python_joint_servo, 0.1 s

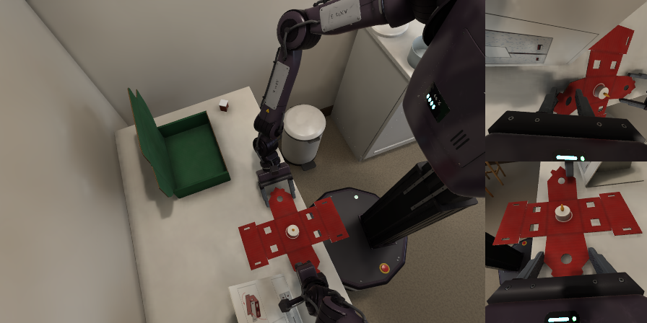R joints 53 33 -121 66 -7 30 -146, 387 -93 18, -8 72 -69, 99 11 0, 87. L joints 50 48 -102 86 -30 -4 -56, 385 159 42, 5 -41 -91, 10 -91 41, 36. Torso joints 936. Base. Camera 494 212 994, -1 -44 -90, -98 19 -9
right.servo_j([0.932, 0.584, -2.114, 1.150, -0.119, 0.518, -2.542])
right.gripper.move(0.087)
left.servo_j([0.867, 0.836, -1.778, 1.507, -0.522, -0.064, -0.969])
left.gripper.move(0.036)
torso.move(0.936)
base.move(0.000, 0.000, 0.000)

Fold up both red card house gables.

right.servo_j([0.932, 0.582, -2.114, 1.149, -0.120, 0.519, -2.541])
right.gripper.move(0.084)
left.servo_j([0.921, 0.804, -1.770, 1.585, -0.643, -0.207, -0.871])
